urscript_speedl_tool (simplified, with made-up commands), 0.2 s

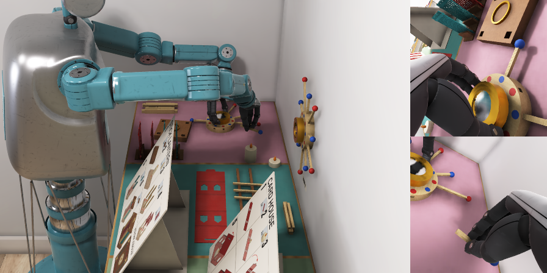R 157 981 1662, 0 100 0, 55 0 83, 0, tips 15 38 124, 20 53 125, 5 54 125. L 67 1028 1808, 22 97 -13, 48 1 88, 62, tips 15 -7 124, 21 -85 125, 3 -84 125. Base. Camera 1067, 1 52 85, 100 -1 0

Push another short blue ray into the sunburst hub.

right: speedl(in_tool([0.133, 0.136, 0.073, -0.21, 0.02, 0.30]), a=5)
right: rq_move(255)
right: set_thumb([0.000, 0.000, 0.000])
right: set_index([0.000, 0.000, 0.000])
right: set_middle([0.000, 0.000, 0.000])
left: speedl(in_tool([0.000, 0.000, 0.000, 0.00, 0.00, 0.00]), a=5)
left: rq_move(128)
left: set_thumb([0.000, 0.000, 0.000])
left: set_index([0.000, 0.000, 0.000])
left: set_middle([0.000, 0.000, 0.000])
set_base([0.000, 0.000, 0.00])
